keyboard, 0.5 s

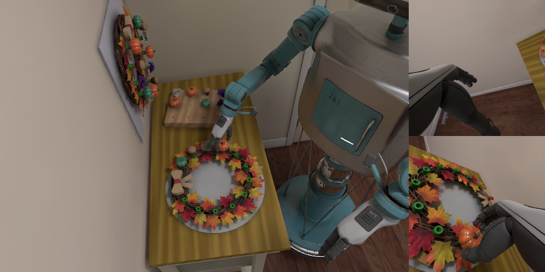R -24 951 691, 0 100 0, -73 0 -69, 53, tips 15 13 124, 22 80 125, 3 81 125. L 245 689 213, 0 100 0, 83 0 56, 96, tips 15 12 123, 21 -106 124, 4 -106 125. Base. Camera 1046, -8 79 61, 99 10 0

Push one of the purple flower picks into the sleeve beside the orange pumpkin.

R> a15 r81 w49 e11 z5 index 0 1 0 middle 1 1 0
